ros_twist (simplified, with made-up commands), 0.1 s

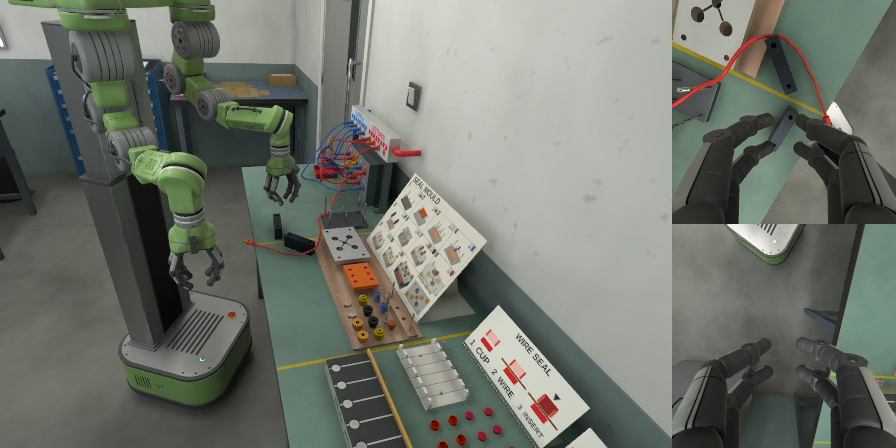R 405 -421 177, 0 0 -100, 82 57 0, 27, tips 18 -21 147, 18 21 146, -18 22 146, -18 -21 146. L 434 37 157, 6 -3 -100, -60 -80 -1, 23, tips 18 19 147, 18 -19 147, -18 -19 147, -18 20 147. Base. Camera 836 -1011 756, -17 83 -52, 97 24 6

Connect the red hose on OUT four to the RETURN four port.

right_twist: {linear: {x: 0.000, y: 0.000, z: 0.000}, angular: {x: 0.00, y: 0.00, z: 0.00}}
right_gripper: {position: 0.026}
right_thumb: {thumb_x: 0.000, thumb_y: 0.000, thumb_z: 0.000}
right_index: {index_x: 0.000, index_y: 0.000, index_z: 0.000}
right_middle: {middle_x: 0.000, middle_y: 0.000, middle_z: 0.000}
right_ring: {ring_x: 0.000, ring_y: 0.000, ring_z: 0.000}
left_twist: {linear: {x: -0.092, y: -0.139, z: -0.124}, angular: {x: -0.03, y: -0.02, z: 0.72}}
left_gripper: {position: 0.023}
left_thumb: {thumb_x: 0.000, thumb_y: 0.000, thumb_z: 0.000}
left_index: {index_x: 0.000, index_y: 0.000, index_z: 0.000}
left_middle: {middle_x: 0.000, middle_y: 0.000, middle_z: 0.000}
left_ring: {ring_x: 0.000, ring_y: 0.000, ring_z: 0.000}
cmd_vel: {linear: {x: 0.000, y: 0.000}, angular: {z: 0.00}}
